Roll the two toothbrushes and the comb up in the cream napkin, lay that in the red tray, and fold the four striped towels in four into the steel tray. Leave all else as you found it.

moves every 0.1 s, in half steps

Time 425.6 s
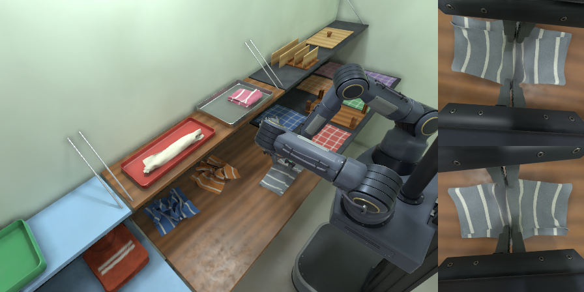C544 R562743450487598511564500577004e593613426 L546743463513598489436500423004e527644404

hold
hold
R503498501
R504488500500496500500 L503490498500496500500
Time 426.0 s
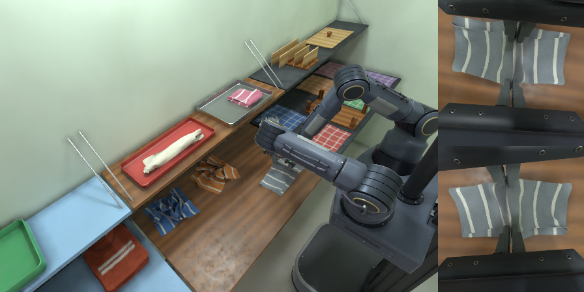C544 R562743450487598511564500577004e593613425 L546743463514598488436500423004e527644404

R512466497500486500500 L507466489500486500500
R519444493500480500500 L510444482501478502500
R521436492500476500500 L512434478501476502500
R522436493500476500500 L512436478500476500500
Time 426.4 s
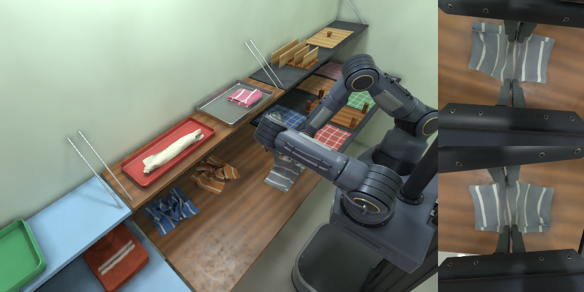C544 R564735449486598510556500583004e599604426 L547735461514599491444500417004e526636399

R518438496500476500500 L509438480499476498500
R516442499500476500500 L507440481499476498500
R514444500500476500500 L507442484500476500500
R511444503500476500500 L505444485500474500500
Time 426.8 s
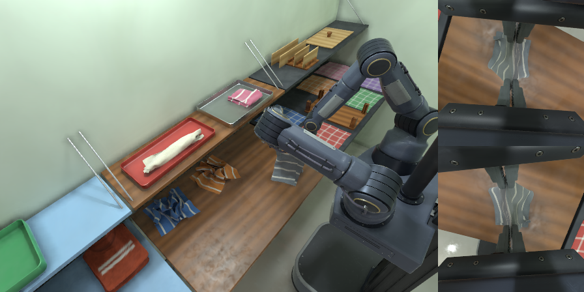C544 R568722449484598507539500592004e609594428 L548721457516599494461500408004e526625393

R508446505502474499500 L504446488502474499500
R506446506504474500500 L503446489504474500500
R505448508507474500500 L503448489504472500500
R505452508507476500500 L500452488504472500500
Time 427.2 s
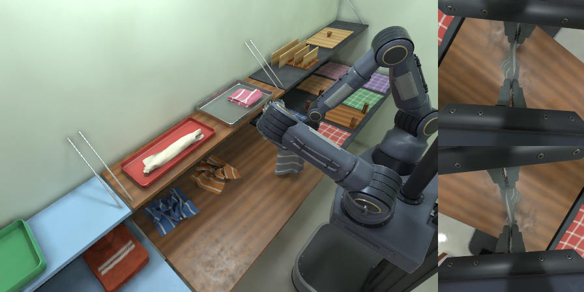C544 R569711450483598507521497598004e618587428 L549710454517599499480503402004e527617386

R504454510504476500500 L501454490506472501500
R502454511504474500500 L501454490506474501500e505468464
R500454512507474500500 L501452490506474499500
R500454512507474500500 L499454491506474499500
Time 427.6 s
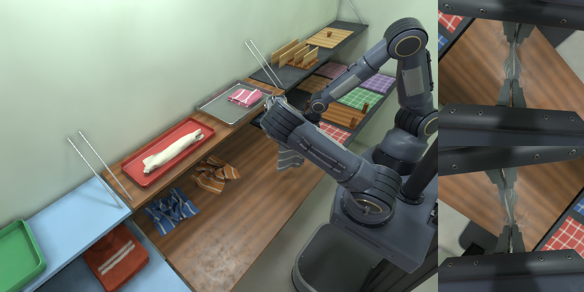C544 R569701452482598507503493600004e625583430 L548701452516598506499507400004e529609378

R500454512504474500500 L500454493504472500500
R499456513504474500500 L501454494504472500500
R499456513506476501500 L501454494506472501500
R497454511507476500500 L500454493506474501500
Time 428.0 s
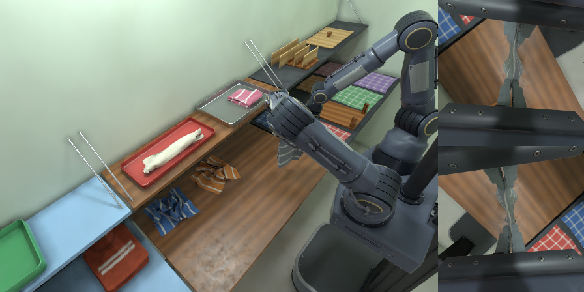C544 R568692455480598507485490598004e633579432 L548692451514598513519511402004e533602372

R496452512507474500500e529490505 L501452494506474501500
R496450512507474500500e528492504 L501450497507474500500
R494450513509478504500 L499450498511474503500
R492450514513482509500 L497450499514476508500
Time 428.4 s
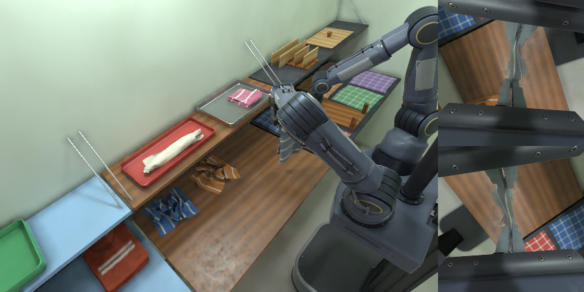C544 R567682458478597509469484594004e639577433 L548682450510597521536516408004e538596365

R491450515515484509500 L497450502515476509500
R489450516515482509500 L497450502515476509500
R487450517515482509500 L493450504515476509500
R484448520516482511500 L493448507515476509500
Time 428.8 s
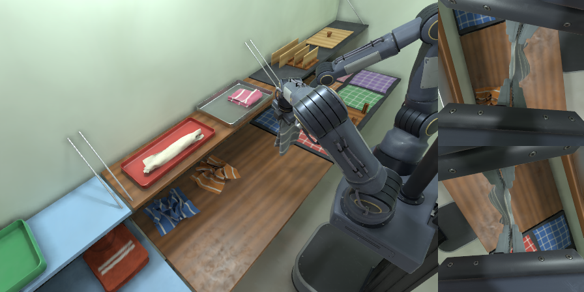C544 R564672461470594516459472587004e646575433 L546672451499595533550529418004e545589359

R485448521516482511500 L491446508515476509500
R483446522515482509500 L491446508515476509500
R481446522515484509500 L489446509514476510500
R477442524515482509500 L489444512515476512500
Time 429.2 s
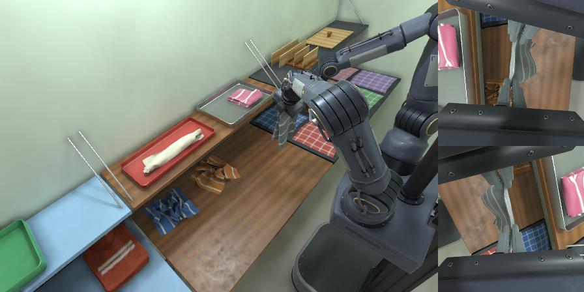C544 R561661466461590522451460577004e652575435 L544661453487590541561540432004e553584354

R477444524515482509500 L489442512516476511500
R477442524516486511500 L487440513516478511500
R474438526516492514500 L482436516515484512500
R472436527514498515500 L478436521514492515500
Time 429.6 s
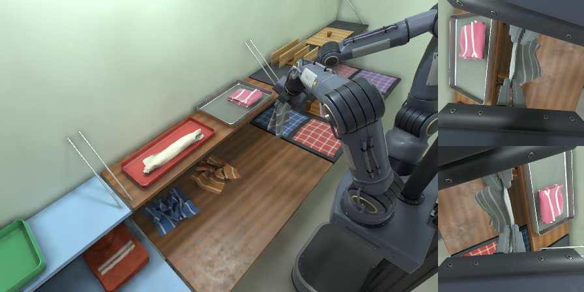C544 R555649471453584527447448567004e655574436 L541649456473584548566552446004e558581352

R468432532515502517500 L472432527515494517500
R466430533517502515500e493498488 L467432530517494515500
R463428535517502515500e487500487 L463428535517494515500
R460428537515502517500 L460428537515494517500
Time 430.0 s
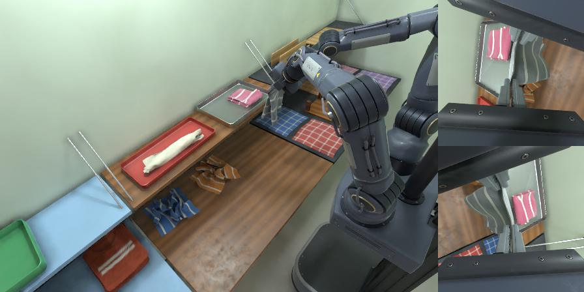C544 R549637477445576535453437562004e654574435 L535637462464576554563563454004e559581353

R458426538515502517500 L457426541515492517500
R465436534514500515500 L464436537514494515500
R481464519 L481462519
R496488505
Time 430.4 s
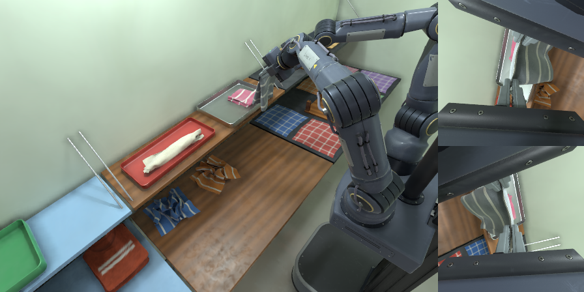C544 R541623485438566542460427556004e651575435 L526623470454566559557573463003e558581356

hold
R503498498
L502500499
hold
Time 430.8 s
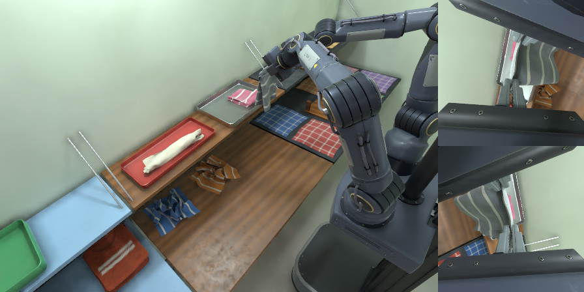C544 R541623485438566543460427556004e651575435 L526623470454566560557573463003e558581356

B500504500
B500516500
B500532501
B499546501
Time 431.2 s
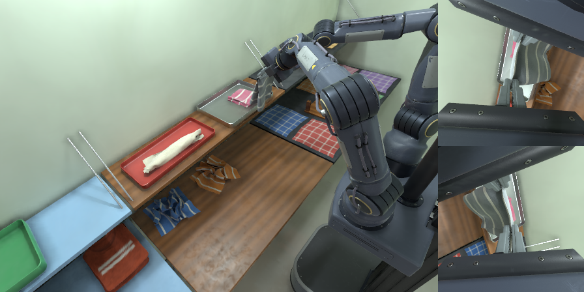C544 R538623482438566542460427556004e647575430 L523623466454566559557573463003e554581352

B499553502
B499553502
B500543501
B500529501
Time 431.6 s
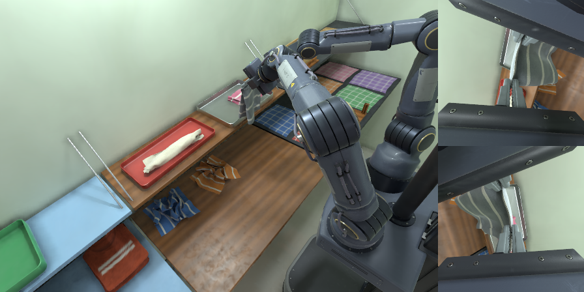C544 R521623464438566542460427555004e632575415 L507623449454566560558573463003e539581336

hold
hold
hold
hold
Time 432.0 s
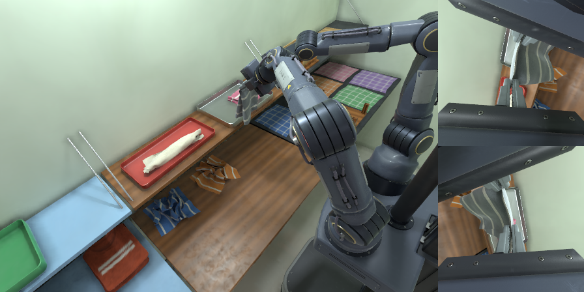C544 R520623463438566542460427556004e630575413 L506623448454566559557573463003e537581335

hold
hold
hold
hold
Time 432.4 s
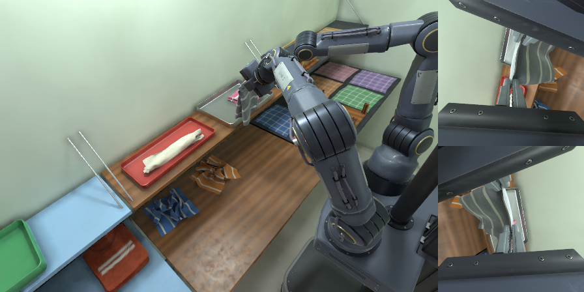C544 R519623462438566542460427555004e630575413 L505623447454566559558573463003e537581334

hold
hold
hold
hold
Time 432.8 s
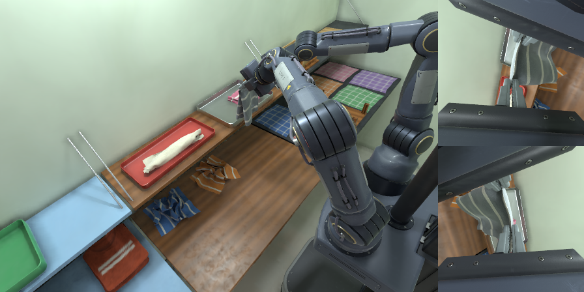C544 R519623463438566542460427555004e630575413 L505623447454566559557573463003e537581334

hold
hold
hold
hold
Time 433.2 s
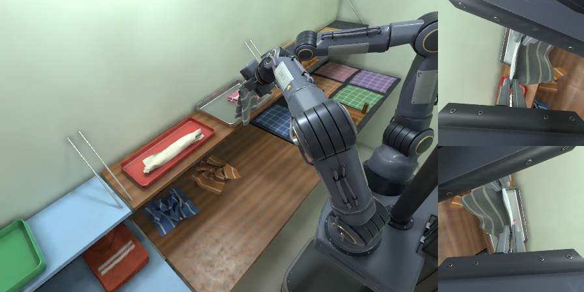C544 R519623463438566542460427555004e630575413 L505623447454566559557573463003e537581334

R473498529503502505500 L473498529505500504500
R444496558507502507500 L444496558507498507500
R426498574508502509500 L426500574508498509500
R430496572508502509500 L431498571508498509500
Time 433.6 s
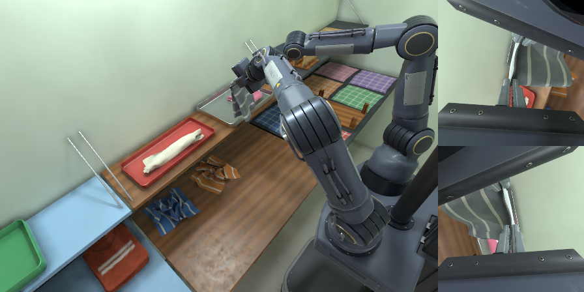C544 R510623472436562545463424553004e620577416 L496623457451562561555576466003e533584343

R439494564509504511500 L438494563511498510500
R444494558509504511500 L443494559511498510500
R444496554509502511500 L443496557509498511500
R447498552509502511500 L447498552509498511500
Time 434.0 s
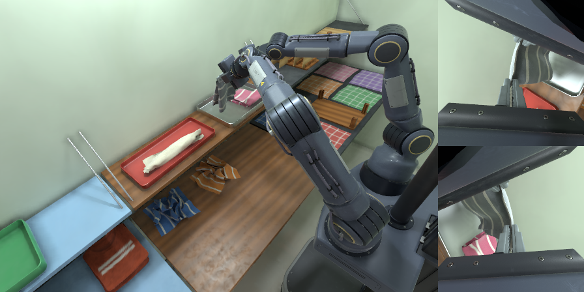C544 R499623484434557549468419550004e607583421 L484623469447556564552581471003e528590355

R451498550508504509500 L449496551509500511500
R453498546508506509500 L450498548510502508500
R452498544509506506500 L448498549509504506500
R452500544509506506500 L447500547506504506500
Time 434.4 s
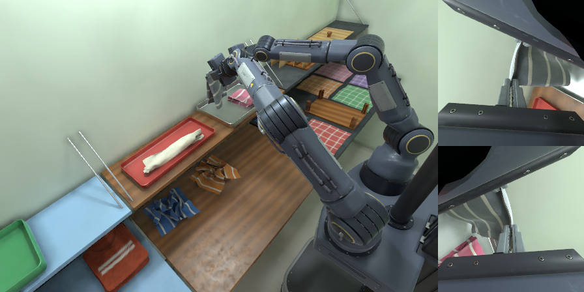C544 R487623496432549555475415546004e596591425 L472623481445549567546585476003e525597365

R456500542507506507500 L452502544506504506500
R459502540507508507500 L457502541507502507500
R466502533507508507500 L464502537507502507500
R472504527507506507500 L470502531507504507500
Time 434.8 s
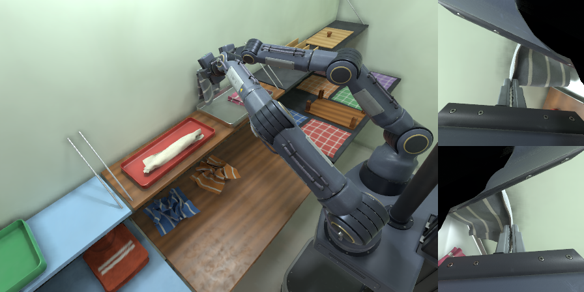C544 R478624504434544561481412543004e585602429 L462624490444544570542588478003e522607375

R481504519507506507500 L478504521507504507500
R490506514506506506500 L487504513507502507500
R496508505 L496508505505502504500
R502514499 L502514499
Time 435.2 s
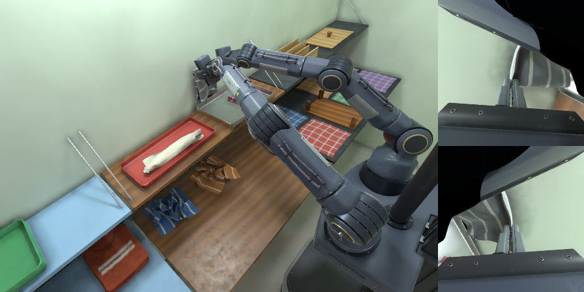C544 R474625507434539564486410540004e581607430 L458625494444539573538591481003e520611378

R503522498 L503522498
R505524497 L505524497499500498500
R505524497499500498500 L503524498e491512501
R505518497 L504520495497500499500
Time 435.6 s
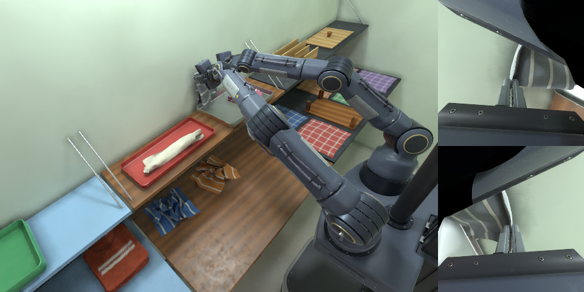C544 R474630507434539564485410540004e581607429 L459630494445539574539590481003e519611377

R509514492496498498500 L508516490496500498500
R515508486496498498500 L517506485495500496500
R524502478495498496500 L527504479495500496500
R531502474495498496500 L531504474495500496500
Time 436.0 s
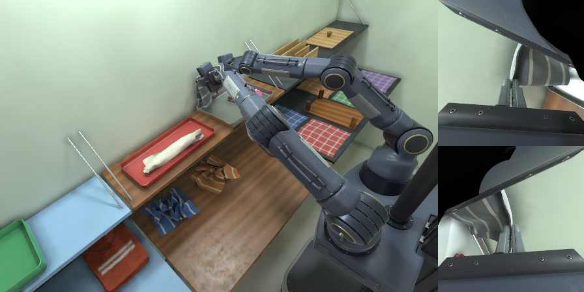C544 R477633505434542562483411543004e583603428 L461633491446543572541589478003e519609374

R532504473495496496500 L533504470495500496500
R531506471495496496500 L533504470495498496500
R530508472494496494500 L531508471494498494500
R531510474494496494500 L531510474494498494500
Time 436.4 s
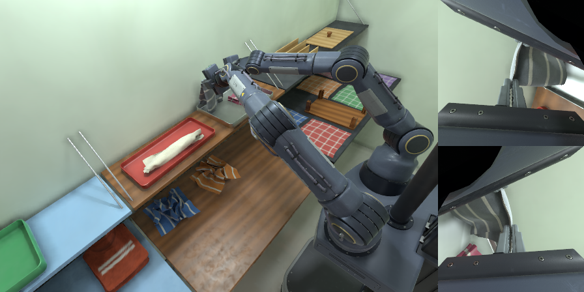C544 R483634499434547559479413545004e589597425 L467634485446547570543587475003e521603368

R529514475493496493500 L531512474493500493500
R529514475493496493500e518482496 L532514473493500493500
R527514476493496493500e518484496 L530516472493498493500
R527516476493494493500e519486500 L528518473492498495500
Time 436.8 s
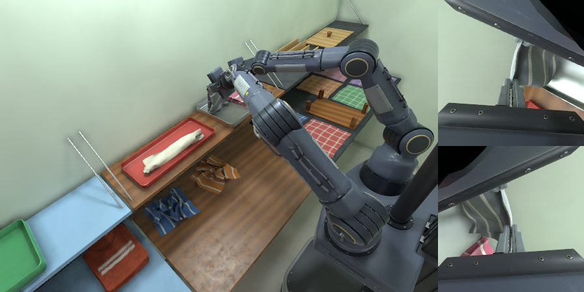C544 R488637494435553555474417549004e594592423 L473638480448553567548583472003e522598364

R526518477493494493500e519488504 L527518476491498494500
R526520477493496493500e518490505 L527518476493500493500
R524520478494496494500e516490507 L526520477493500493500
R524522478494496494500 L526522477493500493500
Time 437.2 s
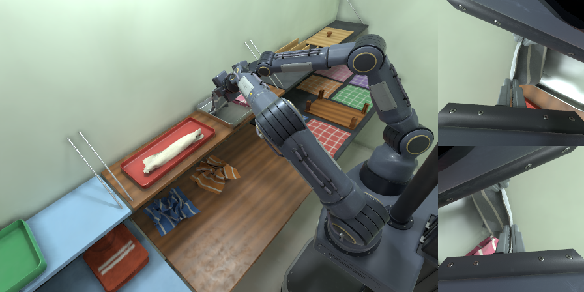C544 R493642490436558550468421552004e598589424 L478642475450558564552579468003e523596361

R523522481493496493500 L525524480493498493500
R522526479493496493500 L523524481494498494500
R522526482493496493500 L523524481494500494500
R522526482493496493500 L521524480493500493500
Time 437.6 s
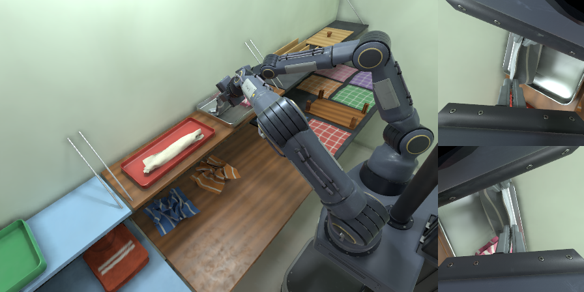C544 R497647486437563545463425554004e601587424 L482647471453563561556575465003e524595359

R514516489 L513516487
L506506494
hold
hold
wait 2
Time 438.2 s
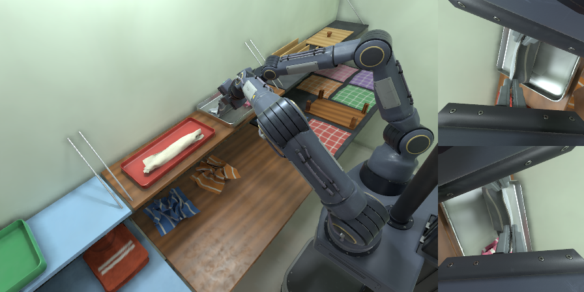C544 R498649485438566543461427555004e602587425 L484649469454566560557573463003e524594358

R503496498
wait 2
R502498499 L503498498
hold
R502500496
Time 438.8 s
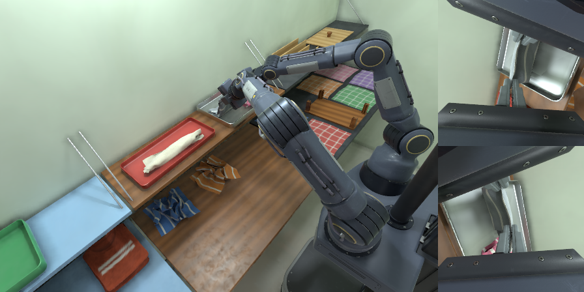C544 R498649484438566543461427555004e602587425 L484649469454566560557573463003e524594358

R509508492497500499500 L509506492499500498500
R517516485496498498500 L517516485498500497500e495502492
R522518482496498498500 L521520480496502498500
R521518480498498497500 L521518480496502498500
